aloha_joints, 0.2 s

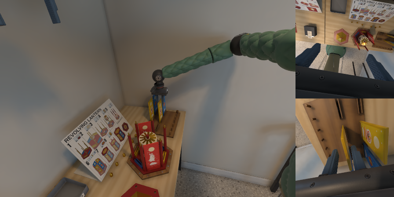R joints 62 80 -82 98 83 -71 -73, 654 -662 187, 0 0 -100, 100 2 0, 30. L joints 120 20 -94 89 -62 97 -110, 737 -65 746, 0 0 -100, 0 -100 0, 110. Torso joints 872. Base. Camera 350 162 710, 39 -79 -48, -92 -39 -9
[2.097, 0.352, -1.634, 1.552, -1.083, 1.692, -1.925, 1.00, 1.083, 1.401, -1.427, 1.703, 1.440, -1.245, -1.275, 0.28, 0.872, 0.000, 0.000, 0.000]

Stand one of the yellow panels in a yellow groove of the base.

[2.097, 0.352, -1.634, 1.554, -1.083, 1.692, -1.924, 1.00, 1.072, 1.398, -1.431, 1.701, 1.426, -1.227, -1.279, 0.28, 0.872, 0.000, 0.000, 0.000]
